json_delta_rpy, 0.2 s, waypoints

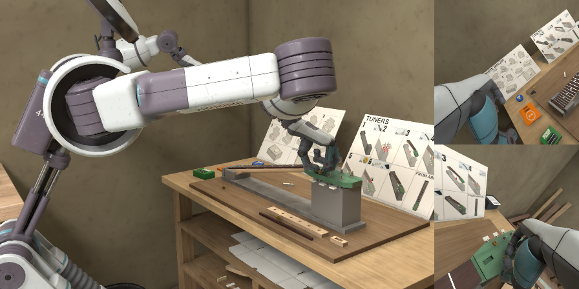R 709 -171 169, 5 -5 -100, 63 -78 7, 0, tips 25 44 133, 28 71 136, 9 56 79. L 562 518 351, 0 0 -100, -100 0 0, 42, tips 22 -16 147, 21 -101 148, 9 -55 93. Base. Camera -19 -1274 566, 33 92 -23, 94 -35 -4

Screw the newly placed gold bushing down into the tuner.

{"right": {"position": {"x": -0.5, "y": 1.0, "z": 0.0}, "rotation": {"roll": -1.0, "pitch": 0.3, "yaw": -1.4}, "thumb": {"thumb_x": 1.0, "thumb_y": -1.0, "thumb_z": 0.0}, "index": {"index_x": 0.1, "index_y": 0.8, "index_z": -0.1}, "middle": {"middle_x": 0.0, "middle_y": -1.5, "middle_z": 0.0}}, "left": {"position": {"x": -0.6, "y": -0.7, "z": 0.8}, "rotation": {"roll": 0.0, "pitch": -0.1, "yaw": 0.0}, "thumb": {"thumb_x": -0.9, "thumb_y": -0.8, "thumb_z": -0.2}, "index": {"index_x": -0.1, "index_y": 0.0, "index_z": 0.0}, "middle": {"middle_x": 0.0, "middle_y": 0.0, "middle_z": -0.5}}, "base": {"forward": 0.1, "left": 0.0, "turn_left": 0.0}}
